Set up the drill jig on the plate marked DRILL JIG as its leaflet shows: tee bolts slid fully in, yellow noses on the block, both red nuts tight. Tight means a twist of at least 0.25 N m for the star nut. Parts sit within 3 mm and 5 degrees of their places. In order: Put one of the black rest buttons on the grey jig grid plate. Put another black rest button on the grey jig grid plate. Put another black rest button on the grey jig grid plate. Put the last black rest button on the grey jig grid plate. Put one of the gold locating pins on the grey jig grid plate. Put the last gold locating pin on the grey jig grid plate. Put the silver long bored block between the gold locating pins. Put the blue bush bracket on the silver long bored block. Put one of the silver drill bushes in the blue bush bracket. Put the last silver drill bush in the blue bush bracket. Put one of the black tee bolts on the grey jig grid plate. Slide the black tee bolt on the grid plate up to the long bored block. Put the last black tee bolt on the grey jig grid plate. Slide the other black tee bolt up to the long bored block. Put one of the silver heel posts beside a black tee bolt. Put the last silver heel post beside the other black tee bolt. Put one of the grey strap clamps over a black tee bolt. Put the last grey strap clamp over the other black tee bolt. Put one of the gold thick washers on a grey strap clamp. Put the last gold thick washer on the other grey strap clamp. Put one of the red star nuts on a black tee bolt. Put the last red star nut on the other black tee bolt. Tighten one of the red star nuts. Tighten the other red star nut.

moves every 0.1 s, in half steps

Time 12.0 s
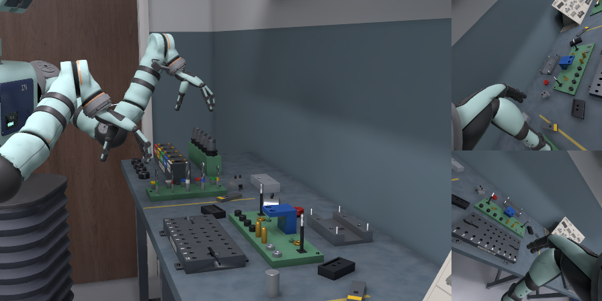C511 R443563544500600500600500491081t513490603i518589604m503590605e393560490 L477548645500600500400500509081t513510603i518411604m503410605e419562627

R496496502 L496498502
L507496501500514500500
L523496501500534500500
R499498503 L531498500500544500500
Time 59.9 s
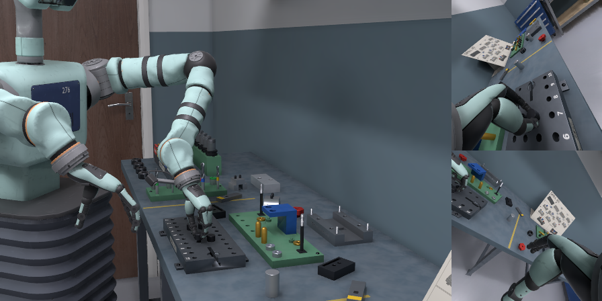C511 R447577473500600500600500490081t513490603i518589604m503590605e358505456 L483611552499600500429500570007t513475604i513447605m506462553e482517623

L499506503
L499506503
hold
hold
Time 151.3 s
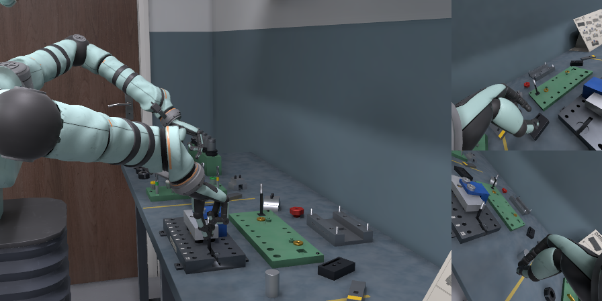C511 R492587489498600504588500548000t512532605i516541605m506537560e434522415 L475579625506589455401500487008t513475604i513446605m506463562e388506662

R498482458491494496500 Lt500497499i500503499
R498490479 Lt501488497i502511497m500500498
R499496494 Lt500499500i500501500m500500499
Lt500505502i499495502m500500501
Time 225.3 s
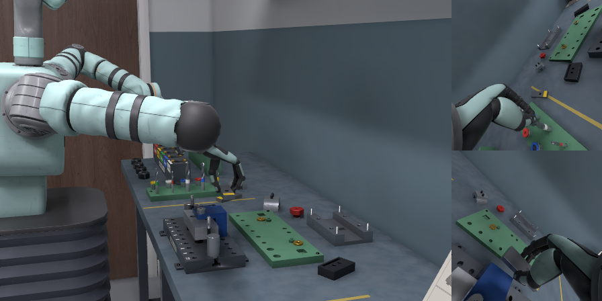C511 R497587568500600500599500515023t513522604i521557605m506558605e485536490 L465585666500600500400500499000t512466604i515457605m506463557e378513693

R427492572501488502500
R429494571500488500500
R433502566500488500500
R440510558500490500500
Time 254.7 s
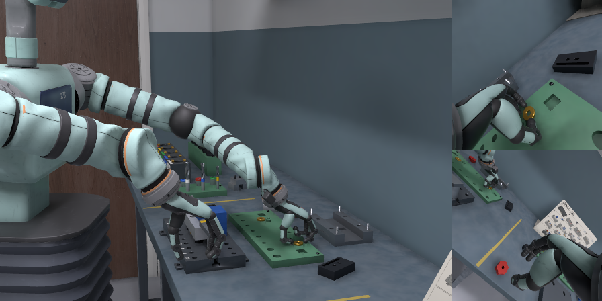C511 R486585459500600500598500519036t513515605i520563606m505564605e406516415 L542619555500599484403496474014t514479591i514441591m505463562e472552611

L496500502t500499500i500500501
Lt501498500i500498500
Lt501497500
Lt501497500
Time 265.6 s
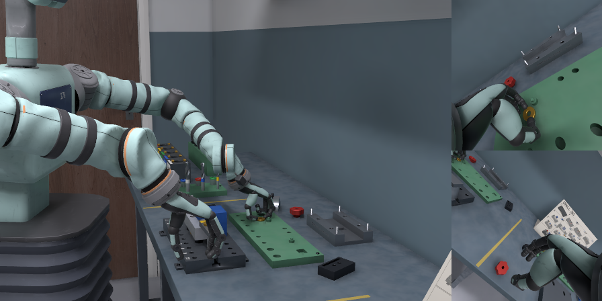C511 R486585460500600500598500519036t513515605i520563606m505564605e406516415 L523619600504599484414496450010t514477591i515446591m506463559e460545650

L498464501t500497499m500500497e503474505
L498440501500502500500t500498499i500503499
L496420502500504500500m500500497
L491408500500512500500m500500499
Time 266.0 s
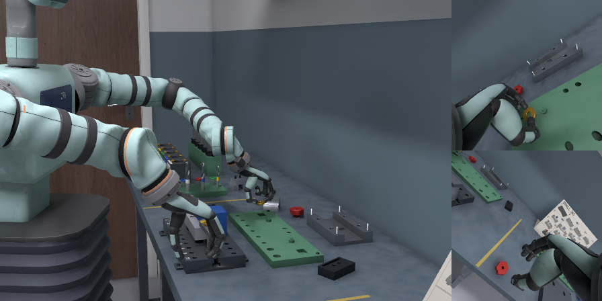C511 R486585460500600500598500519036t513515605i520563606m505564605e406516415 L523605600504599484412496452010t514477591i515446591m506463556e459538653

L479406495500520500500
L449430484501524502500t500498499
L419460474501526502500
L404478471498528501500t501497498i501504499m500500499
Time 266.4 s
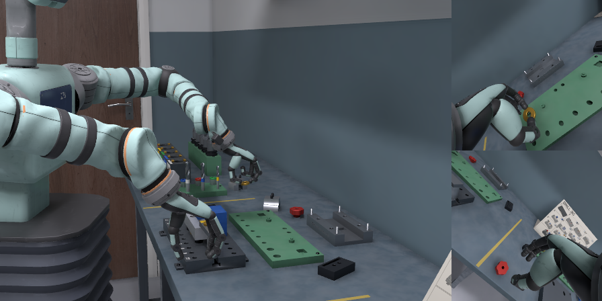C511 R486585460500600500598500519036t513515605i520563606m505564605e406516415 L510592596502599484405497470010t514477591i515446591m506463556e455529659

L398488469498528501500i501505499e477484521
L398490469501528502500t500496498m500500498
L400492468501528502500
L403500469499524503500
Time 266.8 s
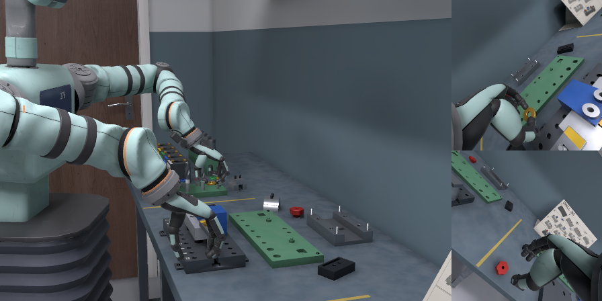C511 R486585460500600500598500519036t513515605i520563606m505564605e406516415 L488591589499599484401497490009t515477591i515446592m506463554e450527664

L414508473499520503500
L442522483499516503500
L473530491498510501500t500497499
L490520498t500498499i500504498
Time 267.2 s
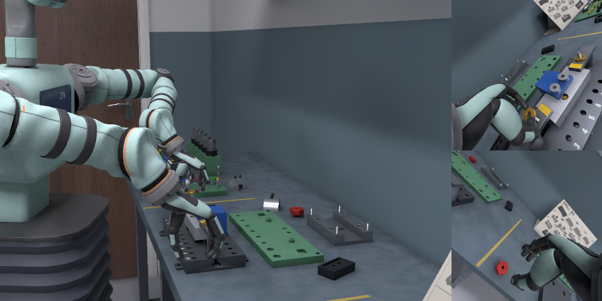C511 R486585460500600500598500519036t513515605i520563606m505564605e406516415 L478596585496599484400496499009t514477591i515447592m506463554e449531664

L496506502501502502500m500500501
L498498501m500500502
hold
Lm500500502
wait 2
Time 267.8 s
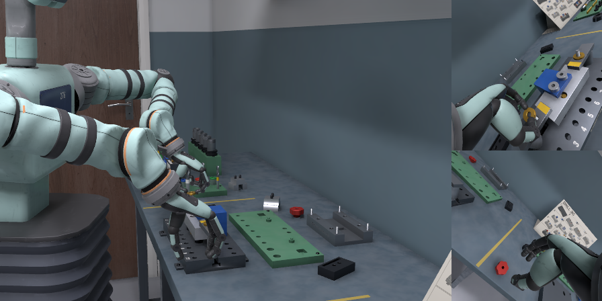C511 R486585460500600500598500519036t513515605i520563606m505564605e406516415 L477596585496599485400495500010t514477591i515447592m506463557e449532664

L500496500500500504500
L502498499499500507500
L500504500
L498508501
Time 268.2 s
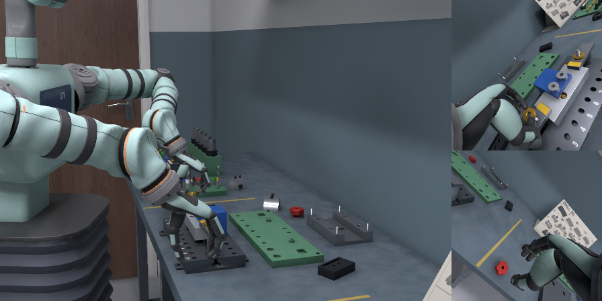C511 R486585460500600500598500519036t513515605i520563606m505564605e406516415 L478597585492598484400492500010t514477591i515447592m506463557e450531664

L496508502
L498508501
L498508501
L498508501
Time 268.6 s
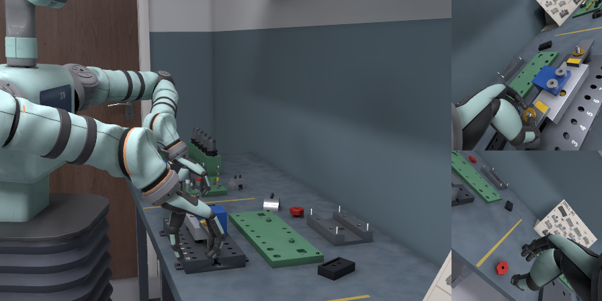C511 R486585460500600500598500519036t513515605i520563606m505564605e406516415 L478599585492598484400492500010t514477591i515447592m506463557e450533664

L498508501
L497508499
L498508501
L498506501
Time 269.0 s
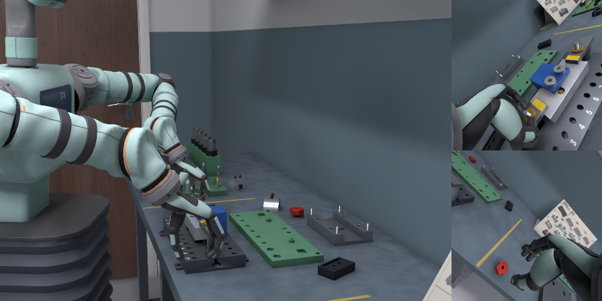C511 R486585460500600500598500519036t513515605i520563606m505564605e406516415 L478602585492598484400492500010t514477591i515447592m506463557e450535664

hold
hold
Lt500499499i501503499
Lt500499500i500501500
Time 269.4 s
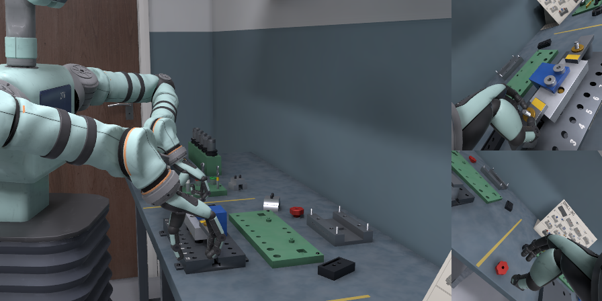C511 R486585460500600500598500519036t513515605i520563606m505564605e406516415 L478602585492598484400492500010t515477591i515446592m506463557e450535663

Lt500501500i500499500
Lt500502500
Lt500503500i500498499
Lt500503501i500497500
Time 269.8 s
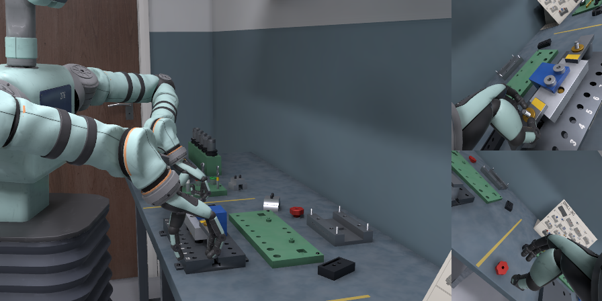C511 R486585460500600500598500519036t513515605i520563606m505564605e406516415 L478602585492598484400492500012t515479590i515445592m506463557e450535663

Lt499506501i499493500m500500501
Li499492500m500500503
Lt499504499i499493499m500500504
Li500497500
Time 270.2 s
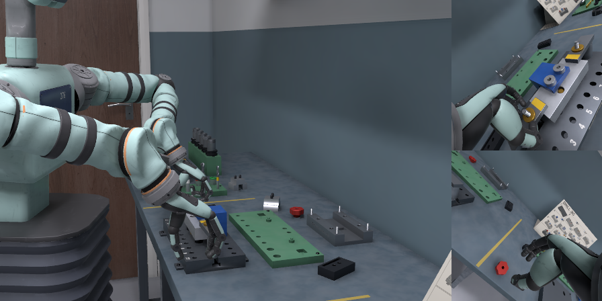C511 R486585460500600500598500519036t513515605i520563606m505564605e406516415 L478602585492598484400492500021t514484591i514437592m506463560e450535663

L498492501t500500499m500500502
L498474501
L498456501m500500501
L496452502e500462500
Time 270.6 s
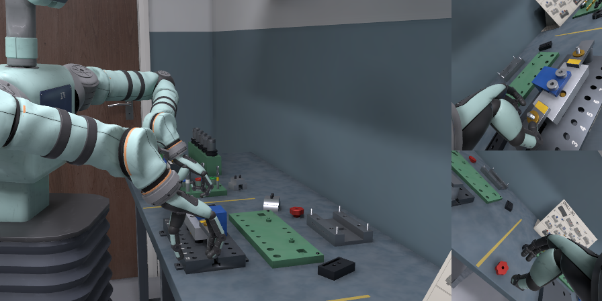C511 R486585460500600500598500519036t513515605i520563606m505564605e406516415 L478597585492598484400492500022t514484590i514436592m506463562e449532664

L498460501
L498478501
L498492501
hold
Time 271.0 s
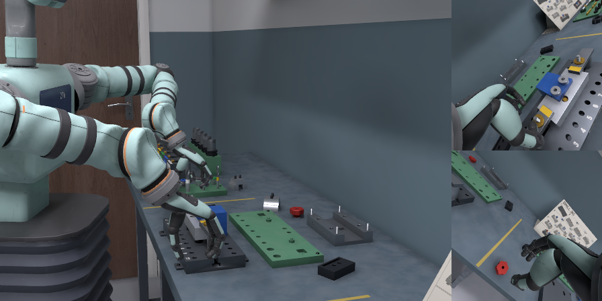C511 R486585460500600500598500519036t513515605i520563606m505564605e406516415 L478592585492598484400492500022t514484590i514436592m506463562e449527664

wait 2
Lt500502504i499497505
Lt501509511i498489511
Lt500518513i499480511
Lt499523509i500482507
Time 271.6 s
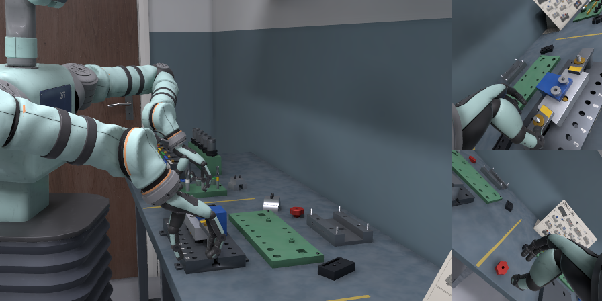C511 R486585460500600500598500519036t513515605i520563606m505564605e406516415 L478592585492598484400492500037t514493601i512424603m506463562e449527664

Lt500516503
Lt499508500i501495500
Lt499503499
hold
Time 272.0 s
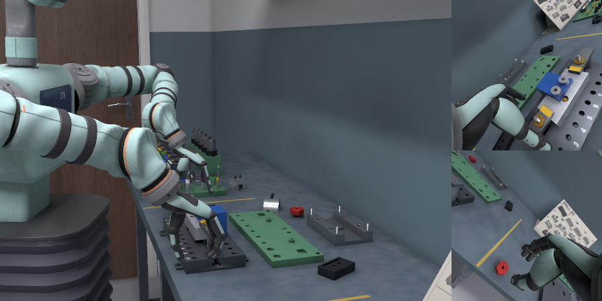C511 R486585460500600500598500519036t513515605i520563606m505564605e406516415 L478592585492598484400492500059t513510604i513412604m506463562e449527664

hold
L519500510502498499500t500495501i500503501
L542502521504496498500t500490501i500509501
L564506532504496498500t500488501i500512501
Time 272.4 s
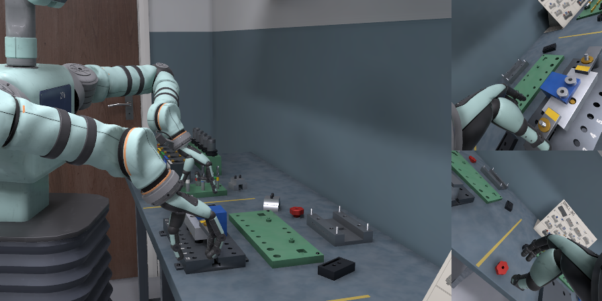C511 R486585460500600500598500519036t513515605i520563606m505564605e406516415 L482593587493599485400493499054t513507604i513416606m506463562e449527664

L579508540503494496500t500490501i500510500
L586508543504492495500t500493499
L589508546507492496500t500495499i500505499
L591510545507492496500t500499499i500503499
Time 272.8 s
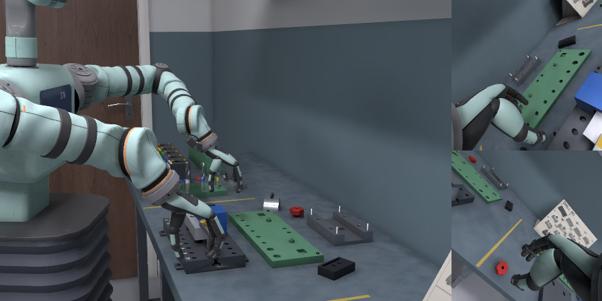C511 R486585460500600500598500519036t513515605i520563606m505564605e406516415 L502595597495599489400494493037t513495605i513427606m506463562e449527664

L590510543506492495500t500497500
L588508544506492495500t500498500i500502500e523504479
L589508546507492496500t500493500i500507500m500500498
L591510545507490496500t500501500i500501500m500500501
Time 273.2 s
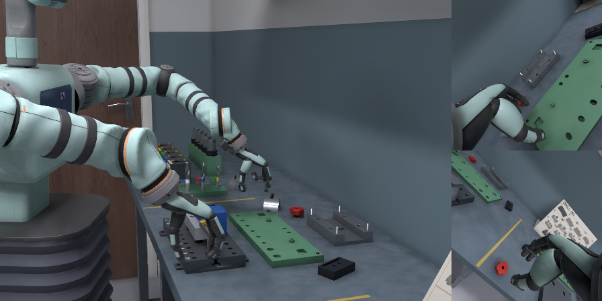C511 R486585460500600500598500519036t513515605i520563606m505564605e406516415 L522598607497600493401496487032t513492605i513432605m506463562e454529660

L590510543506490495500t500500499i500498500m500500501
L590510543507492496500t500501500
L587512543507494496500
L572530535504494495500
